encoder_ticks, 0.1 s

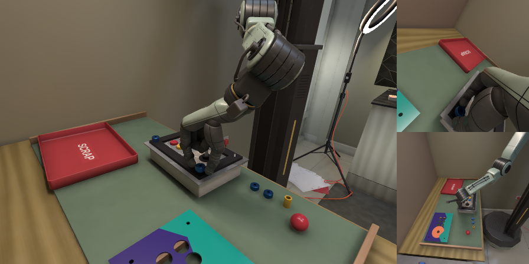R joints -67 32 51 -33 -101 119, 398 453 896, 1 0 -100, 61 -79 0, 13, tips 20 33 149, 21 79 150, 8 52 90, -14 49 80. Torso joints 813. Base. Camera 526 861 1166, -26 -87 -41, -96 27 3
1283,2415,2625,1678,898,3397,13,20,33,149,21,79,150,8,52,90,-14,49,80,813,0,0,2048

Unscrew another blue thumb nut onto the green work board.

1288,2437,2590,1696,884,3436,14,20,33,149,20,79,150,8,52,90,-13,49,80,813,0,0,2048
